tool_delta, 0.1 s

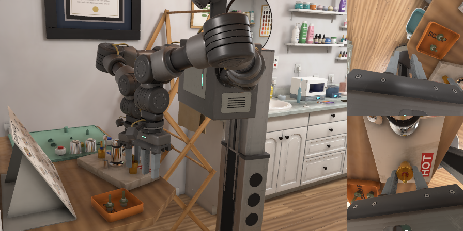R -131 476 1180, 0 100 0, 55 0 84, 36. L -52 389 897, 0 100 0, -71 0 71, 28. Base. Camera 550, 1 24 97, 100 -3 0

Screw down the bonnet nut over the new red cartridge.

R500500500500500553490 L500500500500500500501
